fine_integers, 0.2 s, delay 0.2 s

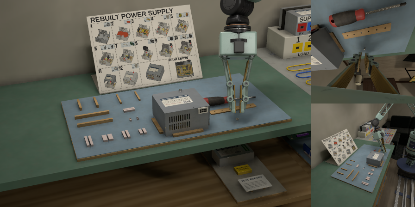R 857 6 67, -7 49 -87, -99 -15 0, 14. Base. Camera 803 1435 816, 20 -86 -46, -98 -21 -3
85746,644,6656,-20883,17905,5495,1403,0,0,0

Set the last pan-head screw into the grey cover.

85625,1673,5898,-23470,20086,1008,1698,2,-1,-1
